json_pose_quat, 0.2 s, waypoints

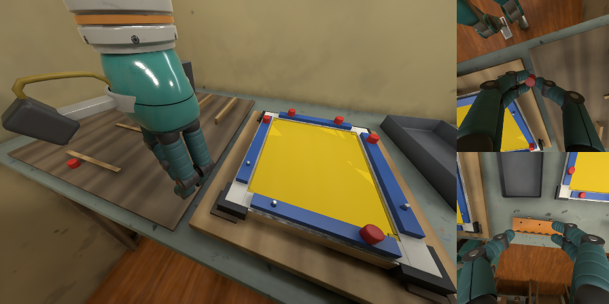R 334 -428 203, 0 0 -100, 1 -100 0, 60, tips 0 -39 145, 12 38 146, -12 38 146. L 309 108 83, -1 -1 -100, 49 87 -1, 7, tips 0 11 144, 12 -13 146, -12 -12 146. Base. Head 12 41. Camera 191 17 246, 74 15 -66, 20 -98 0
{"right": {"position": [0.334, -0.428, 0.203], "rotation": [0.002, 1.000, 0.003, -0.002], "gripper": 0.060, "thumb": [0.000, -0.039, 0.145], "index": [0.012, 0.038, 0.146], "middle": [-0.012, 0.038, 0.146]}, "left": {"position": [0.309, 0.108, 0.083], "rotation": [0.002, -0.252, -0.968, 0.005], "gripper": 0.007, "thumb": [0.000, 0.011, 0.144], "index": [0.012, -0.013, 0.146], "middle": [-0.012, -0.012, 0.146]}, "base": [0.000, 0.000, 0.000], "head": [0.201, 0.722]}

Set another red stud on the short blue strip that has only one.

{"right": {"rotation": [0.001, 1.000, 0.003, -0.001], "index": [0.012, 0.038, 0.147], "middle": [-0.012, 0.038, 0.147]}, "left": {"position": [0.312, 0.046, 0.083], "rotation": [0.001, -0.294, -0.956, 0.009], "gripper": 0.000, "thumb": [0.000, -0.003, 0.138], "index": [0.012, 0.000, 0.141], "middle": [-0.012, -0.001, 0.141]}, "head": [0.201, 0.721]}
